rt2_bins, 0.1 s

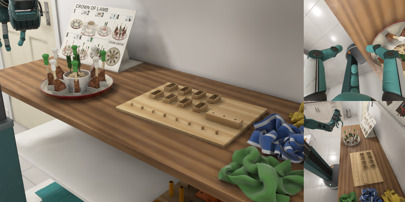R 273 522 1051, 0 1 -100, 44 -90 -1, 70, tips 0 -43 152, 37 22 152, -37 22 152. Base. Camera -402 -833 1415, 68 61 -40, 66 -75 -1

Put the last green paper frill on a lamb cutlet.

1 128 128 128 128 128 128 135 128 128 128 128 128 128 128 128 128 128 128 128
